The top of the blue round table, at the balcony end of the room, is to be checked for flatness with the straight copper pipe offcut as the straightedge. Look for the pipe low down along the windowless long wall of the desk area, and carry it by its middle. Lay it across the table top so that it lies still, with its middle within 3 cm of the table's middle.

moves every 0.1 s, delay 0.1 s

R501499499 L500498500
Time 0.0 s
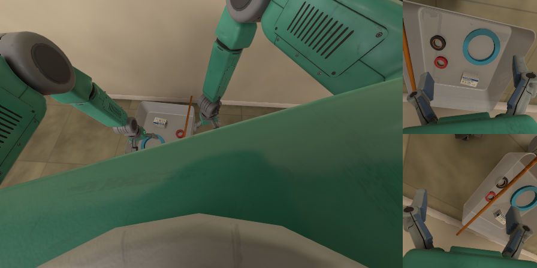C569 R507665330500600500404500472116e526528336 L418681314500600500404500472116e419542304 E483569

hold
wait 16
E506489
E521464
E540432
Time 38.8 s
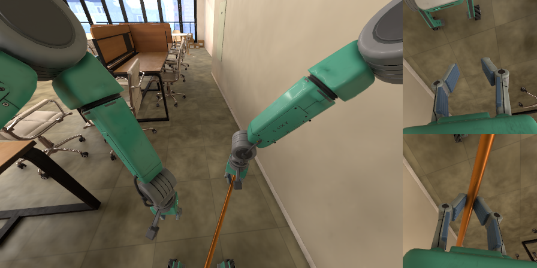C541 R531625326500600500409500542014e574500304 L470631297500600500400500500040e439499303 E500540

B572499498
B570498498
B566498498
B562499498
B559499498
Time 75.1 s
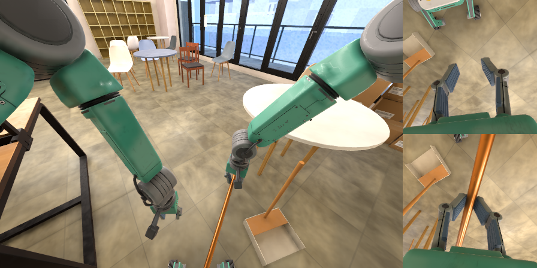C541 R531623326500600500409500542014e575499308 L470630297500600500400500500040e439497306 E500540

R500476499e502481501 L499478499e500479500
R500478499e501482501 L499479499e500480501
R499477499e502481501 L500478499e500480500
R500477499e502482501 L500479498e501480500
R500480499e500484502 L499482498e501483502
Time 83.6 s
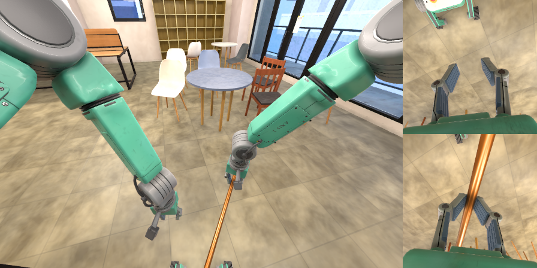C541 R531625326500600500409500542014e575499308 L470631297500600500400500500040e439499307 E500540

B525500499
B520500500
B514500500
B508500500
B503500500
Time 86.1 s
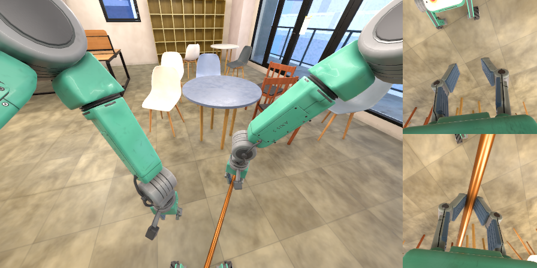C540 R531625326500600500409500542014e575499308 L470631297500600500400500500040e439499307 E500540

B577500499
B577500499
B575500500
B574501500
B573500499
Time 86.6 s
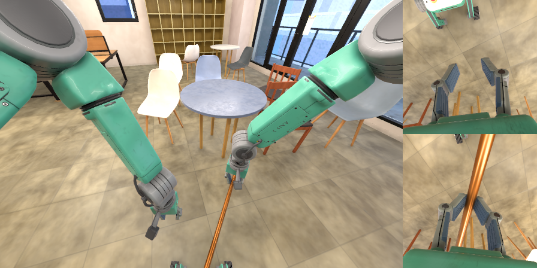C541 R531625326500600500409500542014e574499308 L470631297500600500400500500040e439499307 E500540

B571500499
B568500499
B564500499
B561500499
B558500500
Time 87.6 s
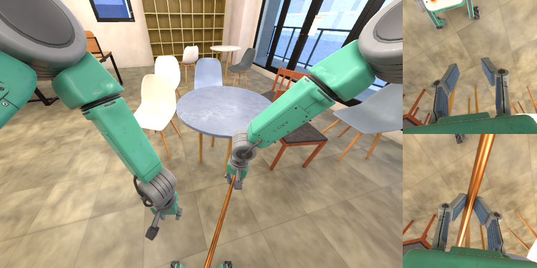C541 R531625326500600500409500542014e575499307 L470631296500600500400500500040e439499307 E500540

B529501500
B523501500
B517500500
B511500500
B506500500
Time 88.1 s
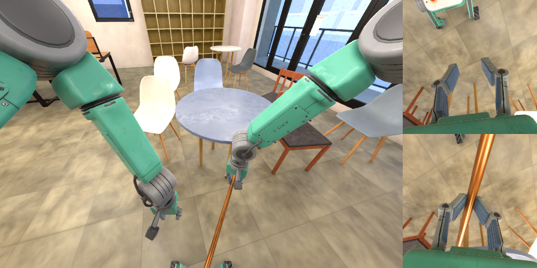C541 R531625326500600500409500542014e575499307 L470631296500600500400500500040e439499307 E500540

hold
hold
hold
hold
hold
hold
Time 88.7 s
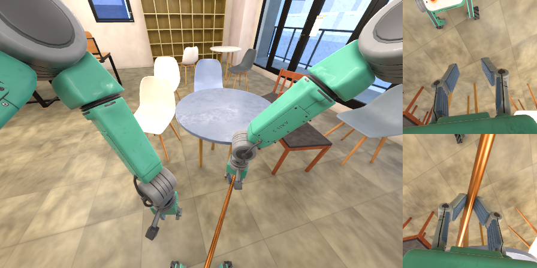C541 R531625326500600500409500542014e575499308 L470631297500600500400500500040e439499307 E500540

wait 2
B501500500
B505500500
B512500500
B519500500
B526500500
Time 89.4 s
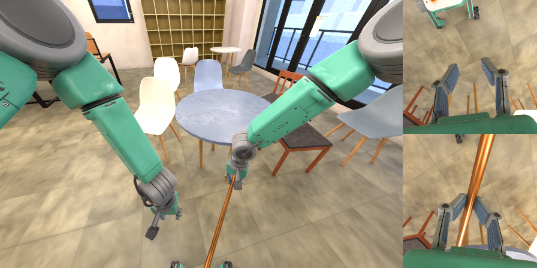C540 R531625327500600501409500542014e575500307 L470631297500600500400500500040e439499306 E500540

B533500500
B540500500
B546500500
B551500500
B556500500
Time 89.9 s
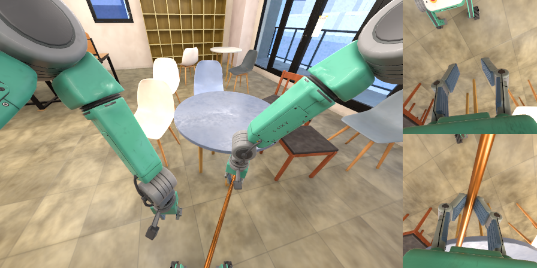C540 R531625326500600500409500542014e575500308 L470631297500600500400500500040e439499308 E500540

B561500500
B565500500
B569500500
B571500500
B573500500
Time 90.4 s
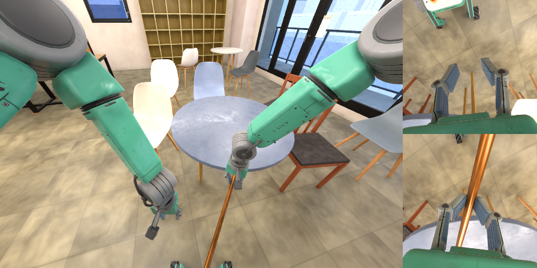C540 R531625326500600500409500542014e575500308 L470631297500600500400500500040e439499307 E500540

B575500500
B575500500
B575500500
B574500501
B573500501
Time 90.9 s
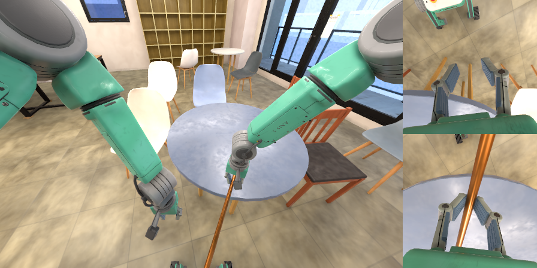C541 R531625326500600500409500542014e575499308 L470631297500600500400500500040e439499307 E500540

B569500500
B567500500
B563500500
B559500500
B553500500
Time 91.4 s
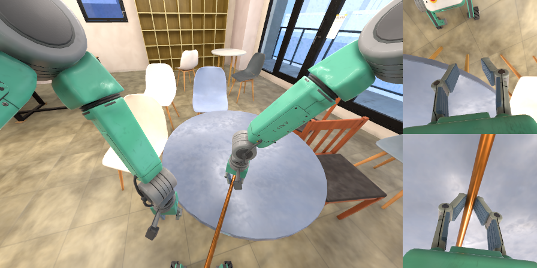C541 R531625326500600500409500542014e575499307 L470631296500600500400500500040e439499307 E500540

B548500500
B543500500
B536500500
B529500500
B522500500
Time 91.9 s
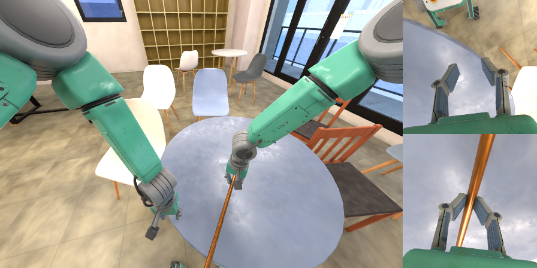C541 R531625326500600500409500542014e575499307 L470631296500600500400500500040e439499306 E500540

B515500500
B508500500
hold
hold
hold
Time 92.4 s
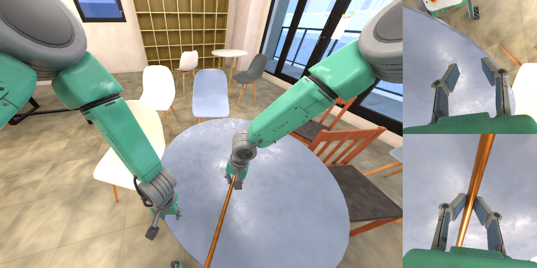C541 R531625326500600500409500542014e575499308 L470631297500600500400500500040e439499307 E500540

hold
hold
hold
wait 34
R500498500
R504499506
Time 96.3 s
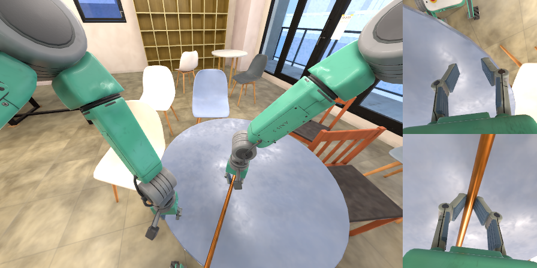C540 R531625326500600500409500542014e575500308 L470631297500600500400500500040e439499307 E500540

R509500515
R517503527
R522505538
R525506543
R526505544e519526505
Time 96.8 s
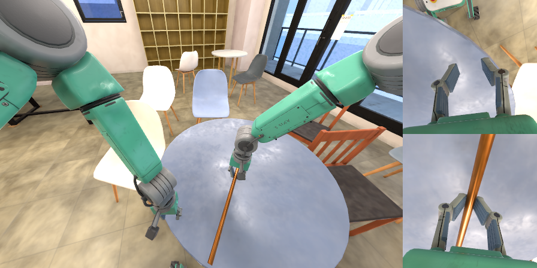C540 R539627340500600500409500541014e586509310 L470631297500600500400500500040e439499307 E500540

R525506543e515526504
R524507542e510529505
R523512541e507534505
R521516538e501536506
R516523527e495537507
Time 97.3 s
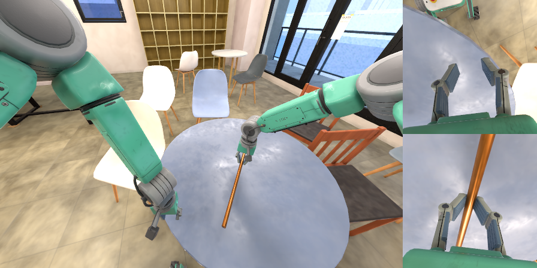C541 R553634364500600499409500542014e591524312 L470631297500600500400500500040e439499307 E500540

R509525517
R503520507
R499513501
R497507498
R498505498
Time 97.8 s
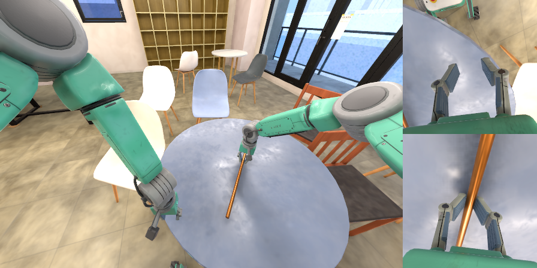C541 R555645369500600500409500542014e589535313 L470632297500600500400500500040e439499307 E500540

R499503499
R499503499
R499502498
R499502498
hold
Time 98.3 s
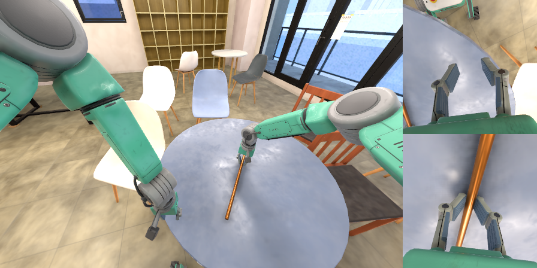C540 R555647369500600501409499542014e589537314 L470632297500600500400500500040e439499308 E500540

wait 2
R499501498499500500536
R499499498
hold
R499498498
R500495497
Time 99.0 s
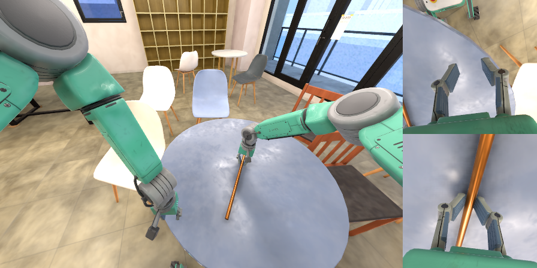C541 R555647369500600500409500542049e589537314 L470632297500600500400500500040e439499307 E500540

R500488498
R500477498
R500467496500500499540
R502460489500500499540e510469495
R505459482500500500540e513463492
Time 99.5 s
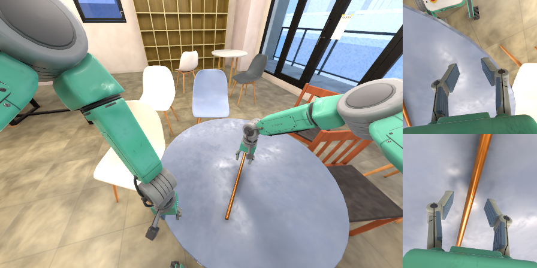C541 R556635367500600500409500542088e593526312 L470631297500600500400500500040e439499307 E500540

R508463473500500500528
R510468467
R512475461
R513480459
R514484457
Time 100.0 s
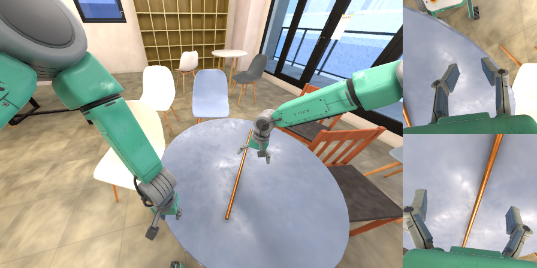C541 R561621352500600501409500542116e603507304 L470631297500600500400500500040e439499307 E500540

R513486459e517478483
R510489468e510484488
R506493479e506491493
R502496490
hold
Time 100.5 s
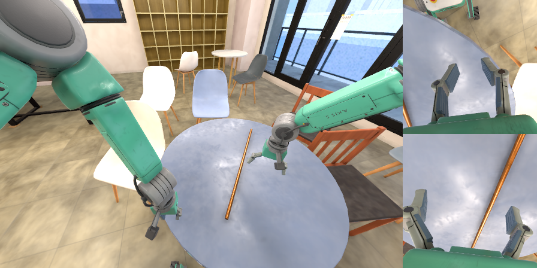C540 R566616337500600500409500542116e609498298 L470631297500600500400500500040e439499308 E500540

hold
hold
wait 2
R498499499
hold
R498498499
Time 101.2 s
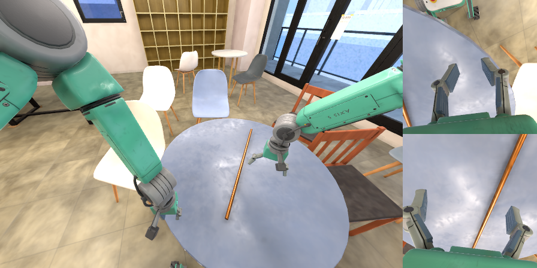C540 R566616336500600500409500542116e608498298 L470631297500600500400500500040e439499307 E500540

hold
hold
hold
hold
hold
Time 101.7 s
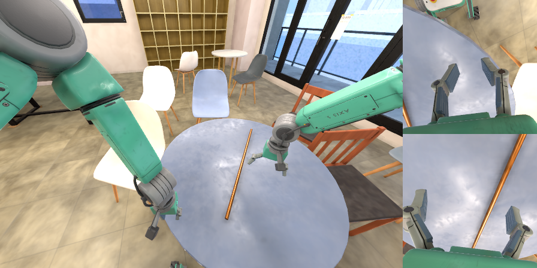C540 R566616337500600500409500542116e608498298 L470631297500600500400500500040e439499307 E500540

hold
hold
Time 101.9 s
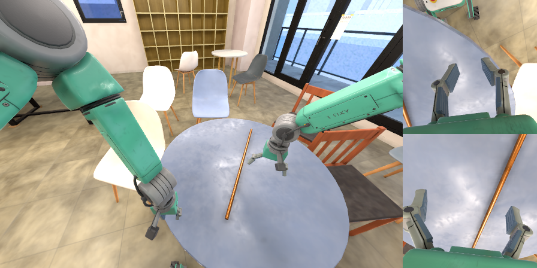C540 R566616337500600500409500542116e608498298 L470631297500600500400500500040e439499307 E500540

hold
hold
hold
hold
hold
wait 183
done
